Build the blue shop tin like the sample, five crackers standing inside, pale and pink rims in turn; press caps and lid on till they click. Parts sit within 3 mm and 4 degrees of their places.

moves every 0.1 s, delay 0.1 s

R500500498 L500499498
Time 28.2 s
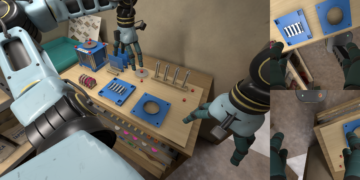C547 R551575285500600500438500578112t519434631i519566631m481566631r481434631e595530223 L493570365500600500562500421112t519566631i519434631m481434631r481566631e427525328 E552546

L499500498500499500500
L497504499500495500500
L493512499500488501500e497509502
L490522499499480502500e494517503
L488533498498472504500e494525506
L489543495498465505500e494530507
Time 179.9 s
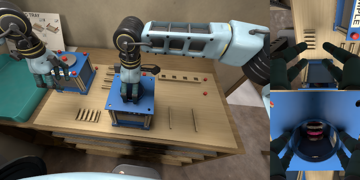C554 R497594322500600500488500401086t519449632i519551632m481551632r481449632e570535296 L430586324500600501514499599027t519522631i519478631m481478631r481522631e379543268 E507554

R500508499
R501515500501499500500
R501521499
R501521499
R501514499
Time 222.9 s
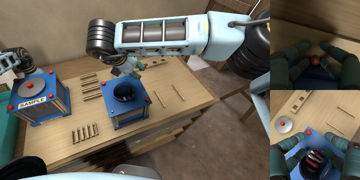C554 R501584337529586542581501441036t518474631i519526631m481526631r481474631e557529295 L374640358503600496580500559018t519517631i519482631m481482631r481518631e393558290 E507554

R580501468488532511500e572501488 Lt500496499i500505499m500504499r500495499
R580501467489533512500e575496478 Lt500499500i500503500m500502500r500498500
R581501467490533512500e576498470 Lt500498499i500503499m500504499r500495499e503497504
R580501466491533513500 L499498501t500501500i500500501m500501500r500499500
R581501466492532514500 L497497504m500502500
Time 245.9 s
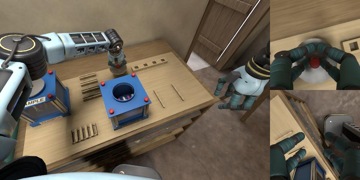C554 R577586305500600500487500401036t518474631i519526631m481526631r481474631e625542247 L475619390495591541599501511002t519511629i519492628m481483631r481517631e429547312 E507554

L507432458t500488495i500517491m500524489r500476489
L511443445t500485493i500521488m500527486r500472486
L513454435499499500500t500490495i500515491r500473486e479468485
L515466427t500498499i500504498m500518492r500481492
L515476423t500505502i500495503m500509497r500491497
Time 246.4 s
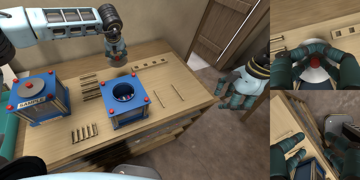C554 R577586305500600500487500401036t518474631i519526631m481526631r481474631e625541247 L479593374495591541599500511000t519507627i519497625m481485630r481516631e419532307 E507554

L515483420t500508503i500489504m500503499r500497499
L515486420m500503499
L515489424t500498499i500503499m500513495r500486495
L514493432t500488495i500517492m500524489r500476489
L510503449t500485493i500521489m500527486r500473486e505491499
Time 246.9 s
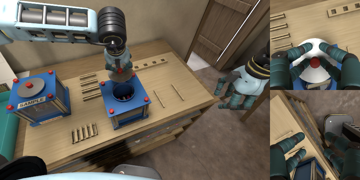C554 R577586305500600500487500401036t518474631i519526631m481526631r481474631e625541247 L485586343495591541599500512009t519514629i519488629m481484631r481517631e414525303 E507554

L506512467t500490495i500514492
L502513483t500498499i500504498m500519492r500481492
Lt500505502i500494502m500509497r500491497
Lt500508503i500489504m500503499r500497499
hold
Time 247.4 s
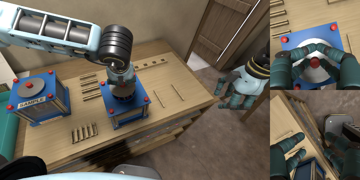C554 R577586305500600500487500401036t518474631i519526631m481526631r481474631e625541247 L488588330495591541599501512000t519509627i519495626m481484631r481516631e416523303 E507554

Lt500498499i500503499m500513495r500487495
Lt500488495i500517492m500524489r500476489
Lt500485494i500521489m500527486r500473486
Lt500490496i500515492r500473486
L500503498t500498499i500504498m500518492r500481492
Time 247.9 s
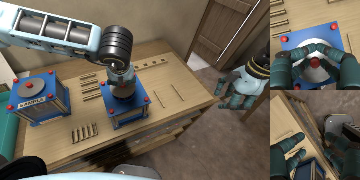C554 R577586305500600500487500401036t518474631i519526631m481526631r481474631e625541247 L488588330495591540599500512000t519508627i519497625m481484631r481516631e416523303 E507554

L500510498501500500500t500505502i500494502m500509497r500491497
L500516498t500508503i500489504m500503499r500497499
L499517498500500499500
L499514499495500499500t500498499i500503499m500513495r500487495
L498509500488500498500t500488495i500517492m500524489r500476489
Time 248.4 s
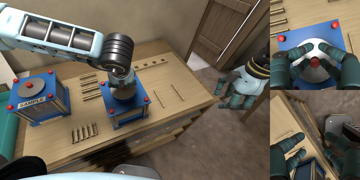C554 R577586305500600500487500401036t518474631i519526631m481526631r481474631e625541247 L488593329495591541599500512010t519514630i519488629m481483631r481517631e417524304 E507554

L499505502482500497500t500485493i500521489m500527486r500473486
L499503503477500497500t500490495i500515492r500473486
L499504503478500497500t500498499i500504498m500518492r500481492
L499506502482500497500t500505502i500494502m500509497r500491497
L499510501489500498500t500508503i500488504m500503499r500497499
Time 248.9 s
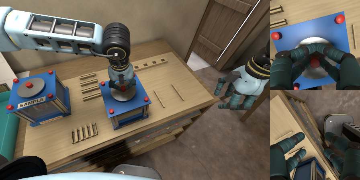C554 R577586305500600500487500401036t518474631i519526631m481526631r481474631e625541247 L488596330497598519599500512000t519508627i519497625m481484631r481516631e415529305 E507554

L499515500i500490504
L499515499t500498499i500503499m500513495r500487495
L499515499t500488495i500517492m500523490r500477490
Lt500485493i500521488m500527487r500473487
Lt500490496i500515492
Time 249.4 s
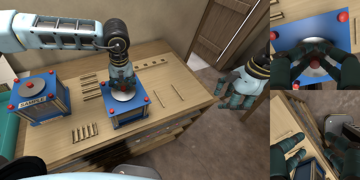C554 R577586306500600500487500401036t518474631i519526631m481526631r481474631e625541248 L488597331500600508599499512000t519510628i519494627m481483629r481516630e415532307 E507554

Lt500498499i500504498m500519493r500482493
Lt500505502i500494503m500509498r500492498
Lt500508503i500489504m500503500r500498500
hold
Lt500498499i500503499m500513497r500488497
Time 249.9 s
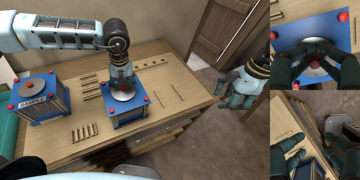C554 R577586306500600500487500401036t518474631i519526631m481526631r481474631e625541248 L488598331500600507599499512003t519512629i519492627m481483629r481516629e416532307 E507554

Lt500488495i500517492m500523492r500478492
Lt500485493i500521489m500527489r500474489
Lt500490496i500515492
Lt500494497i500510495m500525490r500476490
Lt500501500i500501499m500516495r500485495
L498510499t500503501i500496501m500512497r500489497
L498502499t500511503i500487503m500503500r500499500
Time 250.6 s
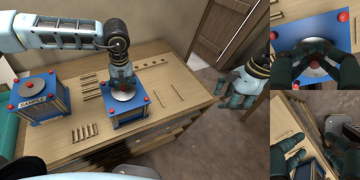C554 R577586306500600500487500401036t518474631i519526631m481526631r481474631e625541248 L488598331500600507599499512000t519508627i519496626m481483629r481515629e416532307 E507554

L499495499t500523504i500473505m500487502r500514502
L499493499t500527503i500469505m500479503r500522503
L499489498m500478502r500523502
L498482497m500487501r500513501
L492475496r500505500
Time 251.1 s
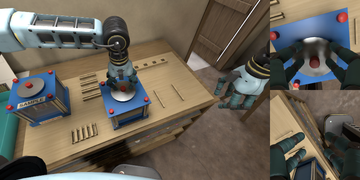C554 R577586305500600500487500401036t518474631i519526631m481526631r481474631e625541247 L488596330499600508599500512053t519536631i519467631m481467631r481533631e415531305 E507554

L475469494m500499500e479488485
L457467492t500499500
L439466489
L430468486
L429470485
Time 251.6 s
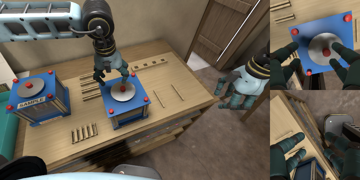C554 R577586305500600500487500401036t518474631i519526631m481526631r481474631e625541247 L477584328499600509599499512060t519538631i519462632m481462631r481538631e405527298 E507554

L436474486
L449479489
L463485492
L478491495
hold
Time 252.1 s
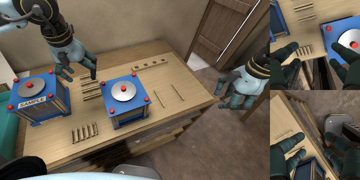C554 R577586305500600500487500401036t518474631i519526631m481526631r481474631e626541247 L454574324500600509599499512060t519538631i519462632m481462631r481538631e388532283 E507554

hold
hold
hold
hold
hold
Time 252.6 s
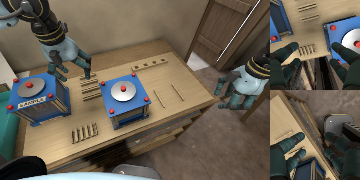C554 R577586305500600500487500401036t518474631i519526631m481526631r481474631e626541247 L451573323499600509599500512060t519538631i519462632m481462631r481538631e386533281 E507554

hold
hold
hold
hold
hold
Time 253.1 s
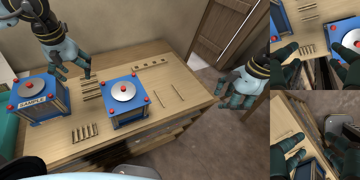C554 R577586305500600500487500401036t518474631i519526631m481526631r481474631e626541247 L451573323499600509599500512060t519538631i519462632m481462631r481538631e386533281 E507554

done
